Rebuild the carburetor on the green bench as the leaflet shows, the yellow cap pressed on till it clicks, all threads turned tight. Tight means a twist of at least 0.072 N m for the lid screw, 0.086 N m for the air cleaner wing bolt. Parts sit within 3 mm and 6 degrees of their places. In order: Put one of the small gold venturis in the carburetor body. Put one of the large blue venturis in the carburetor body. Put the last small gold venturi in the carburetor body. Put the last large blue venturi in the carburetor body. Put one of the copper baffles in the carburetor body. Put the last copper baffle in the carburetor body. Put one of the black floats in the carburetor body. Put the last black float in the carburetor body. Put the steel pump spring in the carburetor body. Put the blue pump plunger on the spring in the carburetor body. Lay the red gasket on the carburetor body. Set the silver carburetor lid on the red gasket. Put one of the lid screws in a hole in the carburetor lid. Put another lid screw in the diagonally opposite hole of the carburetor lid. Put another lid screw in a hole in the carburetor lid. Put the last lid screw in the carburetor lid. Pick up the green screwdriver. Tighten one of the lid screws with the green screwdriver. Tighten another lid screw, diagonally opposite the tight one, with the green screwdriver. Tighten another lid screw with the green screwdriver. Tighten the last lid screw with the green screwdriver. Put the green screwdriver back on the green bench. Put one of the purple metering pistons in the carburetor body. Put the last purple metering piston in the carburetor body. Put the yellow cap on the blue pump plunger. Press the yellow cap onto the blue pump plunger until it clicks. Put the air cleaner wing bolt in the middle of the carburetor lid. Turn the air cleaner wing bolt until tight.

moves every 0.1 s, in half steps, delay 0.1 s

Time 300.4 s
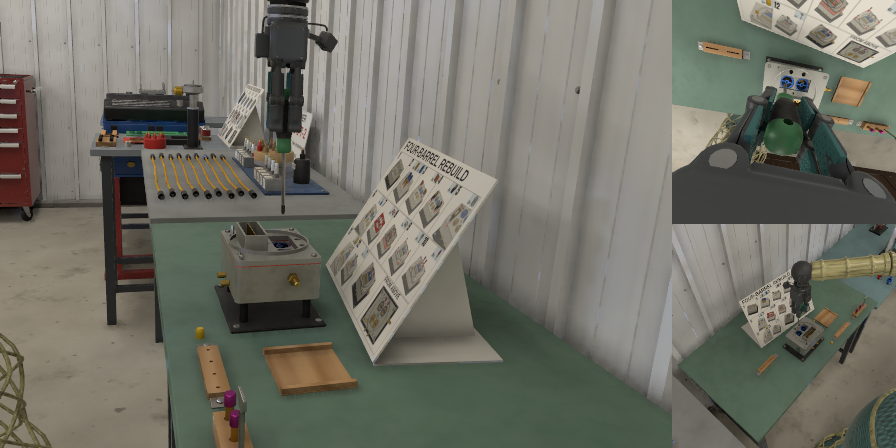C515 R480528512500600500538500407031e412466413

R489496471500396500500e503538463
R490496473500396500500e502538466
R490498473500396500500e501536468
R489498471498396501500e500534469
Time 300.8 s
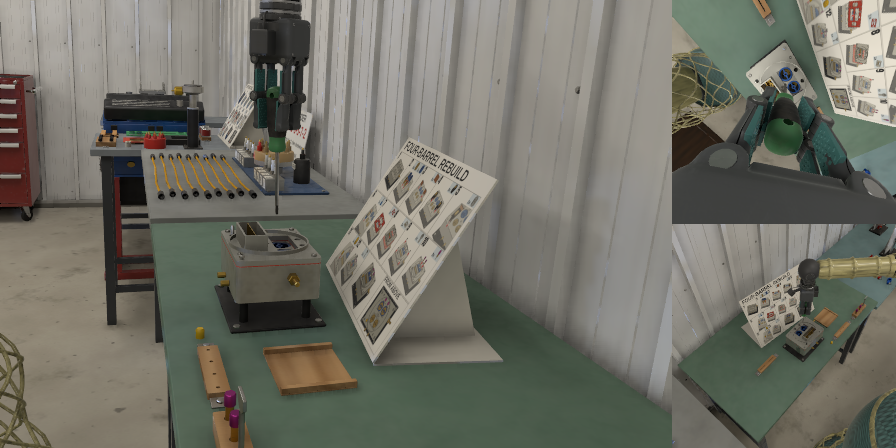C515 R478527506500600500592500461031e412475405

R489498471499398503500e498532471
R490496473501396502500e498534471
R490498473500396500500e498536471
R489500471500396500500e496534472
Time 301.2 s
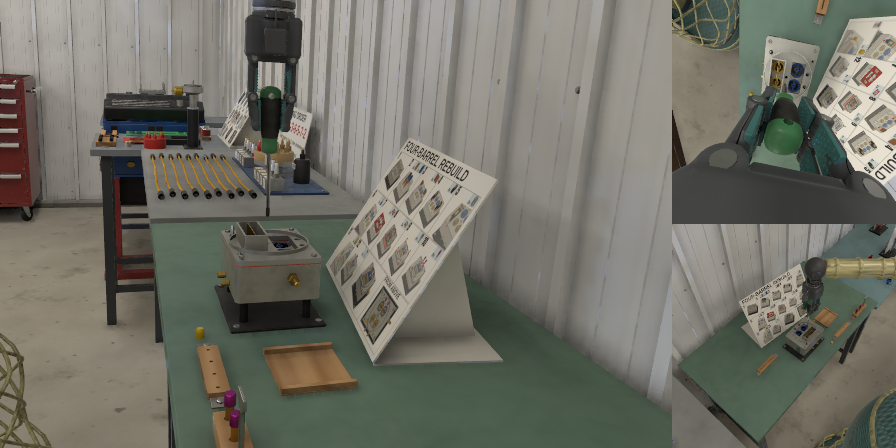C515 R476527499500600500593500538031e412482398

R489500471500396500500e496532474
R490500473501396502500e496532474
R489500471498396501500e496534474
R489502471500396500500e494530475
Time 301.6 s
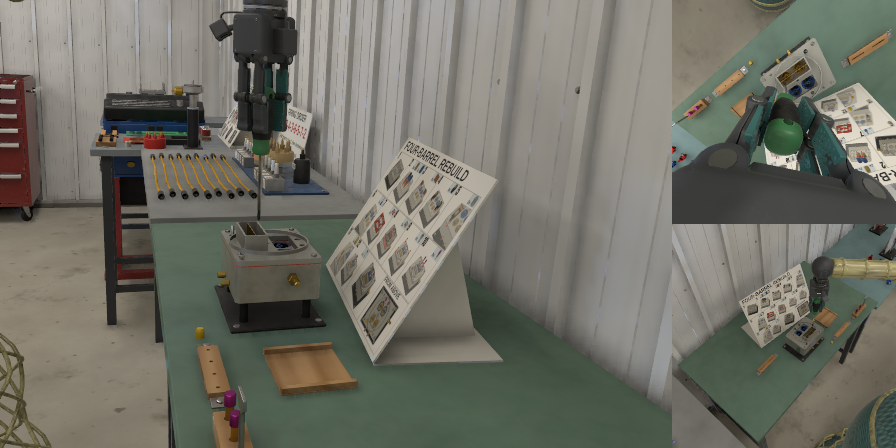C515 R473527493500600500539500592031e411489392

R489504471500396500500e492528476
R489504471501398502500e492530476
R490508469499402503500e491534475
R490516469498418501500e486520473
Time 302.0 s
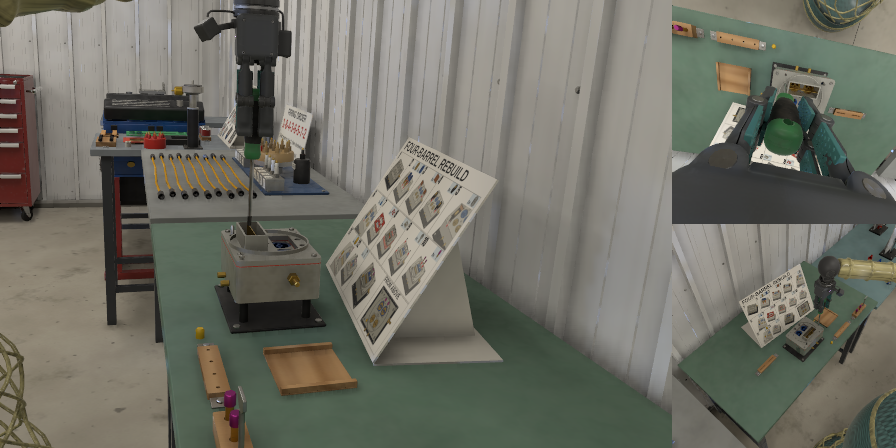C515 R471528486500600500464500593031e409496386

R491526478500446500500e480498475
R493524485500472500500e482488483
R497512495500488500500e489490490
R500504500e499500498
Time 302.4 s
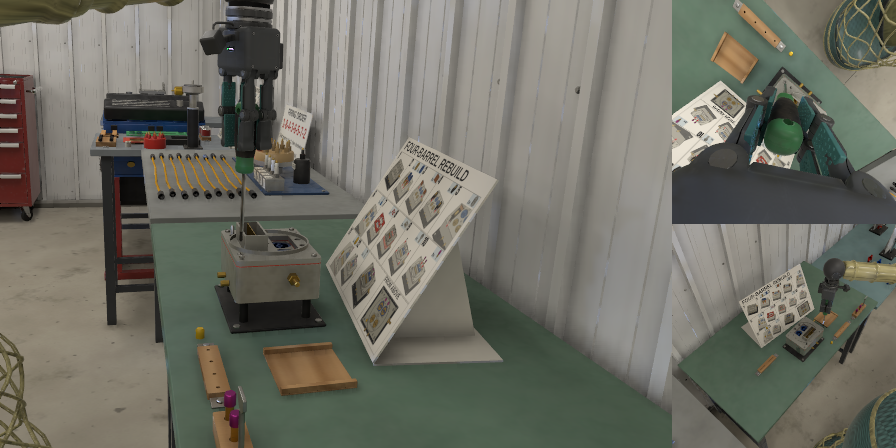C515 R469533482500600500434500575031e406495383

hold
hold
R503512501
R505526504
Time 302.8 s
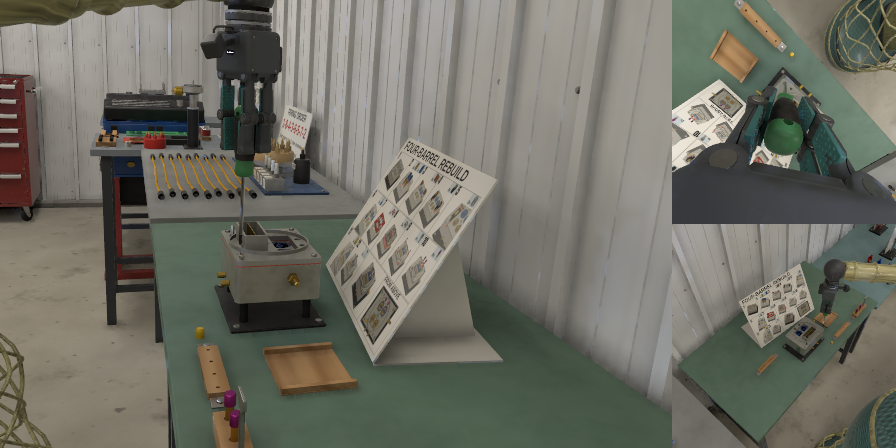C515 R470533482500600500433500574031e406496383

R502528503
R501520502500508500500
R499508498500544500500e499500498
R499508498500582500500e493488497
